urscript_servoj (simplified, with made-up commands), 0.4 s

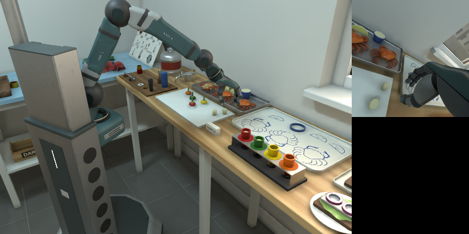R joints 54 21 106 15 -1, 411 -457 87, 0 -1 -100, 59 -80 0, 31, tips 15 24 125, 24 70 126, 7 70 126. Torso joints 475. Base. Camera -632 -863 605, 74 48 -46, 53 -85 -4
servoj([0.9421, 0.3706, 1.8552, 0.2653, -0.0098])
rq_move(172)
set_thumb([0.015, 0.024, 0.125])
set_index([0.024, 0.070, 0.126])
set_middle([0.007, 0.070, 0.126])
set_torso([0.475])
set_base([0.000, 0.000, 0.0000])

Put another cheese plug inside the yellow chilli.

servoj([0.8634, 0.3901, 1.8810, 0.2198, -0.0002])
set_thumb([0.015, 0.023, 0.125])
set_base([0.000, 0.000, -0.0002])
